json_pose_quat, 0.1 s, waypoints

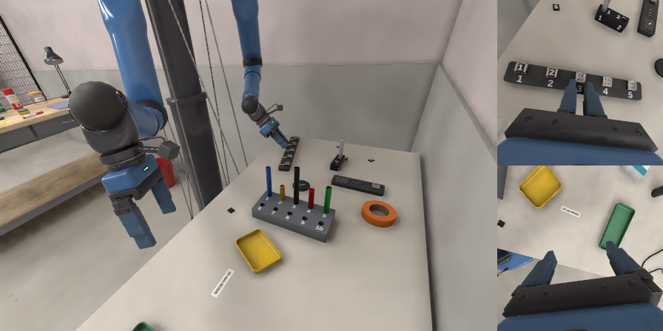R 489 -401 190, 24 2 -97, 73 -66 17, 94. L 267 223 47, 58 31 -75, 48 -88 2, 17. Base. Camera 853 -452 486, -67 53 -52, 66 75 -9
{"right": {"position": [0.489, -0.401, 0.190], "rotation": [0.042, 0.903, 0.412, 0.116], "gripper": 0.094}, "left": {"position": [0.267, 0.223, 0.047], "rotation": [0.080, -0.906, -0.235, -0.342], "gripper": 0.017}, "base": [0.000, 0.000, 0.000]}

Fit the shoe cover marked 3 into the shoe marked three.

{"left": {"position": [0.268, 0.224, 0.043], "rotation": [0.085, -0.907, -0.232, -0.342], "gripper": 0.000}, "base": [0.000, 0.000, -0.001]}
